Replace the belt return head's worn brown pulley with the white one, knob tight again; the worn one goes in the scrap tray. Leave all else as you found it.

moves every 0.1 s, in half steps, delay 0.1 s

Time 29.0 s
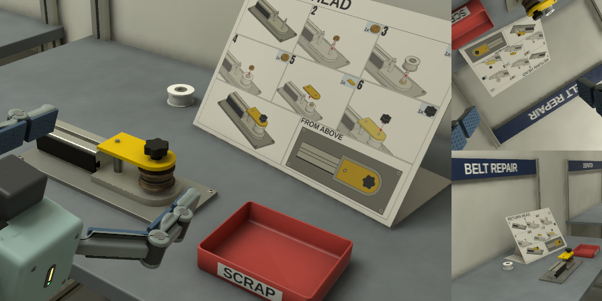C529 R480564363540511591413472541138e414485337

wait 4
R501502508496498499500e487498504
R501504518490496500500e482494519
R500506535480492500500
R499508551471488501500
R500510557467488502500
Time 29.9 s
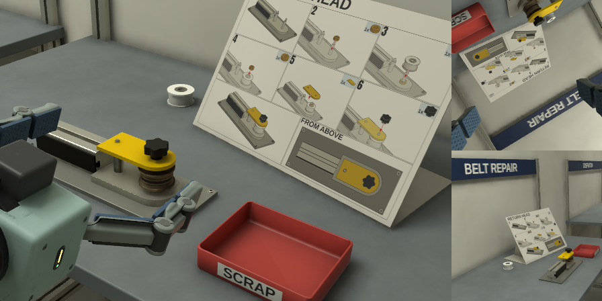C529 R480564368537518591412476540138e411484341

R500512559467488502500
R500512559467486502500e459502572
R500514557465486500500e460504568
R500516557465486500500
R500516557467486502500
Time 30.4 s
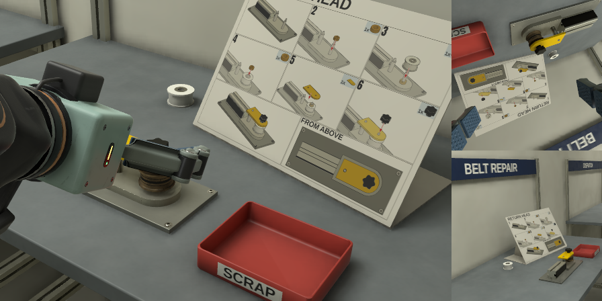C529 R480568384525547585407486535138e400484361

R500516557465488502500
R500516557465488500500
R500516557465486500500
R503518553467486500500e486508524
R503520553467488500500
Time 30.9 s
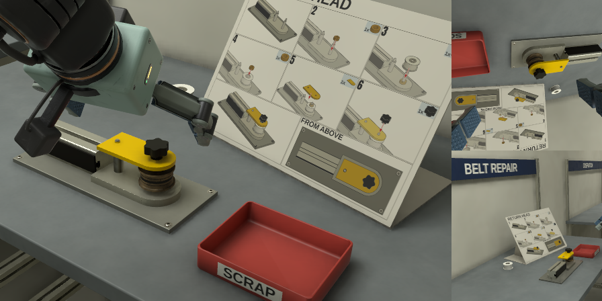C529 R479572400514572568403495525138e391486370

R503520555465488502500
R501522555465486502500
R503522553465486500500e524498504
R503522553467486500500e527502517
R503522555467486500500e527508541
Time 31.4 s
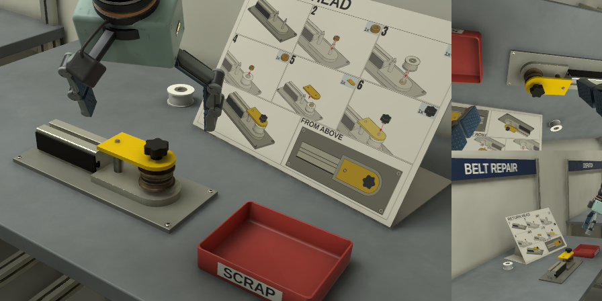C529 R480578415505591542401499513138e394486372

R503522555465486500500e520520572
R501524555465486500500e509536597
R501526553469488501500
R500524549471488501500
R500518536480490500500
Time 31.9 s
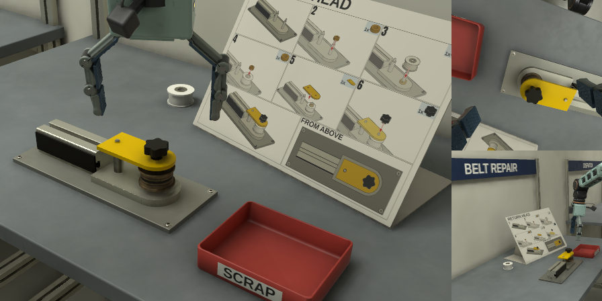C529 R480585430501599512400501501138e399494393

R500510522488494500500
R501504508
R500502502498500500500
hold
hold
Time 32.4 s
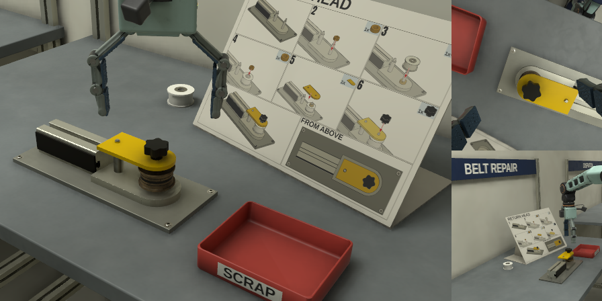C529 R480588436500600500400500496138e400500404

R495510507502500500460
R491524515504500501460
R492540513504500499460
R495550507502500498460
R498544502500500500460
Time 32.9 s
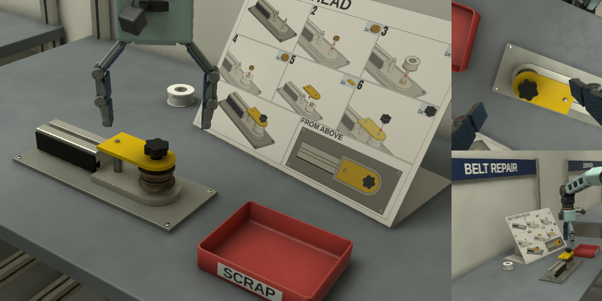C529 R478593438500600502400500496116e400501405

R500530500500500500460
R500514500500500500465
hold
hold
R500498500500500500460
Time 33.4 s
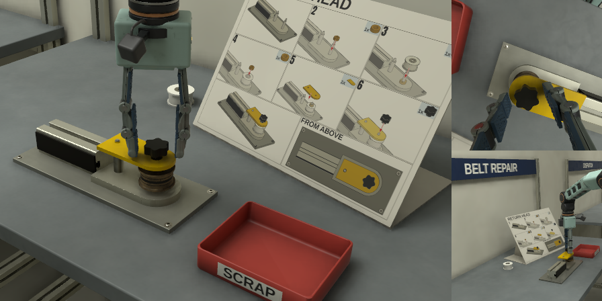C529 R478600438500600501400500496053e400503408

R500498500500500500460
R500500500500500500460
R500500500500500500465e503494492
Re503494492
hold
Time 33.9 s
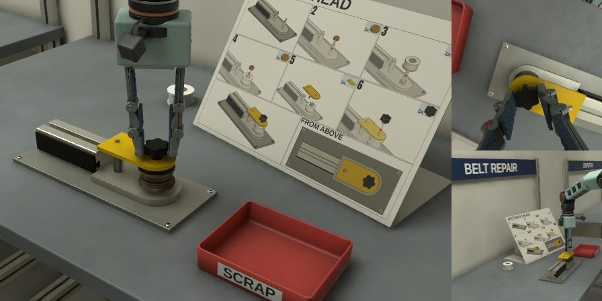C529 R478600438500600501400500496034e400503407

hold
hold
R500500500500456500500
R500500500500412500500
R500500500500394500500
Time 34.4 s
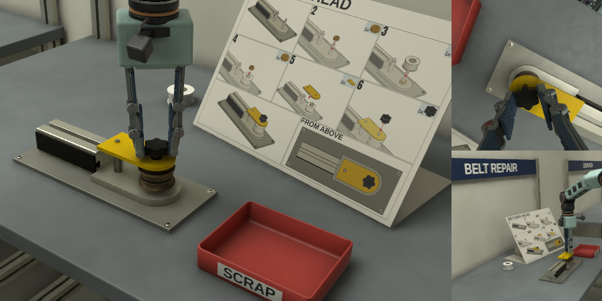C529 R478600438500600501403500474034e401502406

R502502500500394500500e529476464
R502502500500394500500
R502502500500394500500e513490486
R502502500500394500500e502500502
R502500500500396500500e499504506
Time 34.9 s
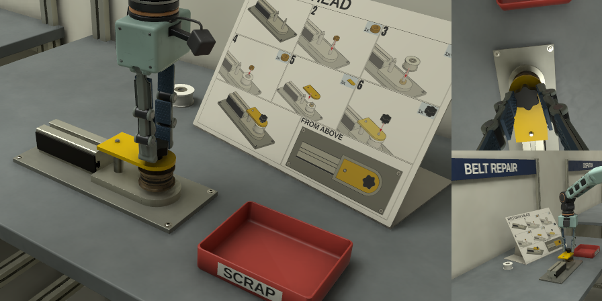C529 R478599438500600501469501405034e407497398

R502500500500396500500e499504504
R502500500500394500500e502502502
R502500500500396500500e499502504
R502500500500396500500e499504506
R502500500498396500500
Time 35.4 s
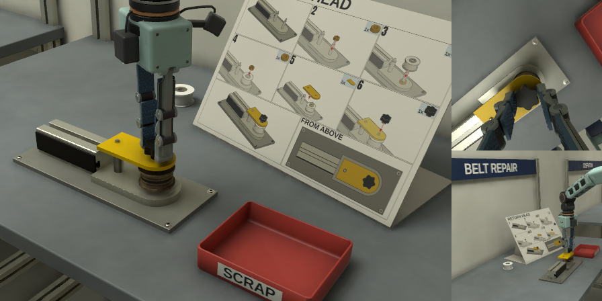C529 R478599438500600501563501422034e406497399

R502500500498396500500e502498498
R502500500500396500500e497502504
R500500500500396500500e495502503
R500500500500396500500e498500500
R500500500500396500500e498500502
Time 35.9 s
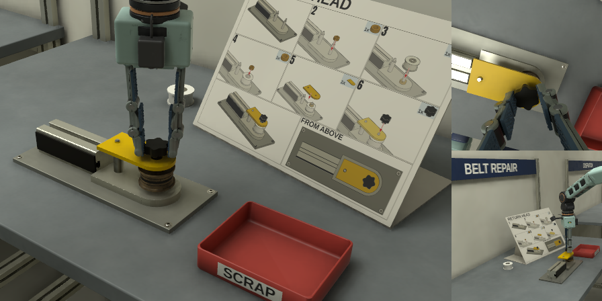C529 R478599438500600501600500509034e406497399

R500500500500396500500e501498496
R500500500500396498500e501496494
R500500500500396500500e498498498
R500500500500396500500
R500500500500394500500e501496492
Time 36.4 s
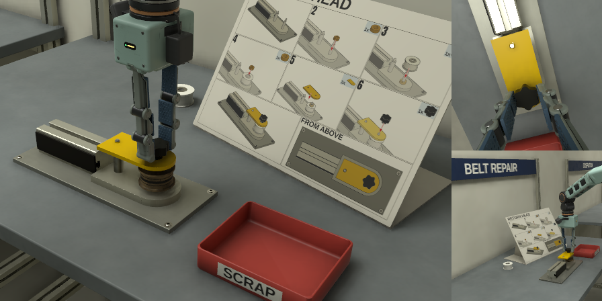C529 R478599438500600501547499588034e407497398

R500500500500402500500
R500500500500440498500
R500500498500480500500
hold
hold
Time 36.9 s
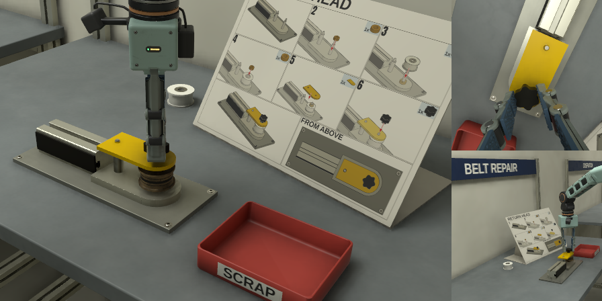C529 R478599438500600501492499600034e408496396

R500500500500500500514
hold
hold
hold
R500500500500508500500
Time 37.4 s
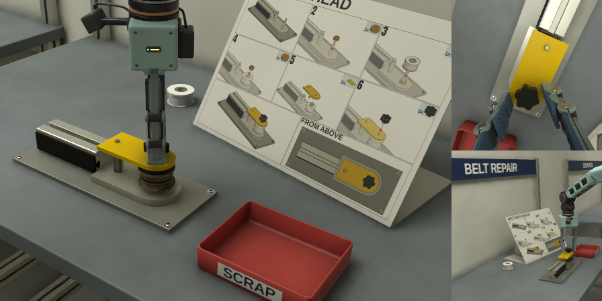C529 R478599438500600501492499600048e408495396

R500500500500544500500
R500500500500584500500
R498500500500604500500
R500500500500608500500
R500500500500606500500
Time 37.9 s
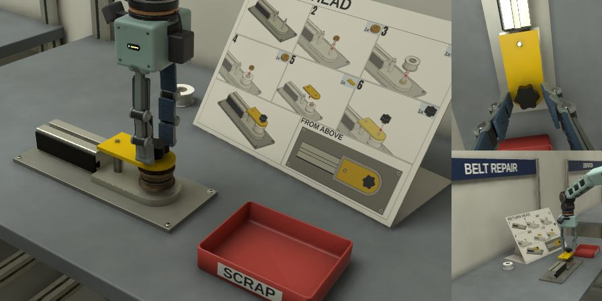C529 R478599438500600501553499585048e404498400

R500500502500606500500
R498500502500606500500
R500500500500606500500
R500500500500608500500
R500500500500606500500
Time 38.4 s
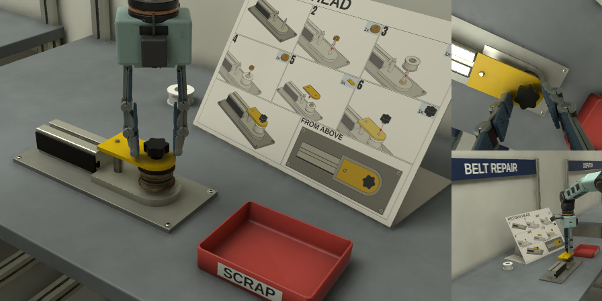C529 R478599438500600501600500500048e398506410

R500500500500604500500
R500500500500606500500
R500500502502608500500
R500500502502608500500
R498502500500606502500
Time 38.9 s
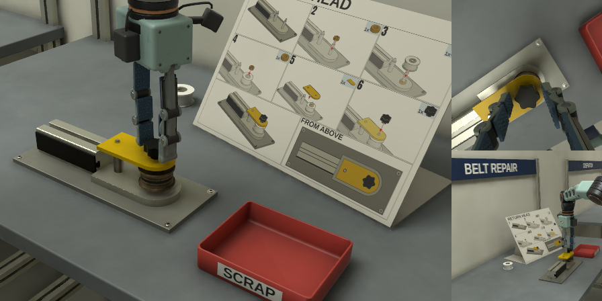C529 R478599438500600501554501416048e393516420

R498502500500604502500
R500500500502606500500e495544530
R500500500502606500500
R500502500500606500500
R500500500500606502500
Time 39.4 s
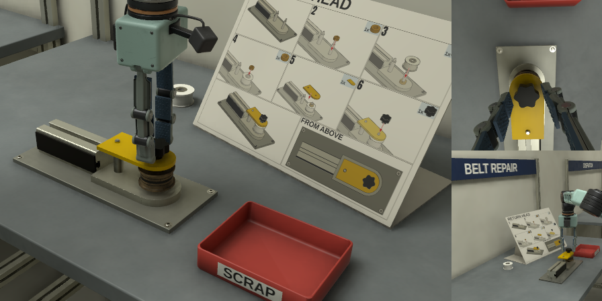C529 R478599438500600502458501409048e391527428

R500500500500606502500e502542523
R500500500500608500500
R500502502500608500500e499516508
R500502500502606500500
R502500498502606500500e500494498
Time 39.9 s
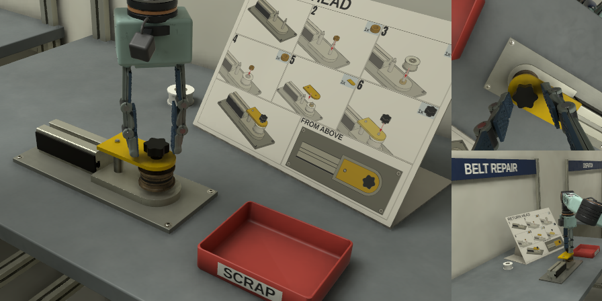C529 R478600438500600501401500487048e391536432

R502502500500608500500
R500500500500606500500e498496498
R500502500500598500500
R500500498500562500500
hold
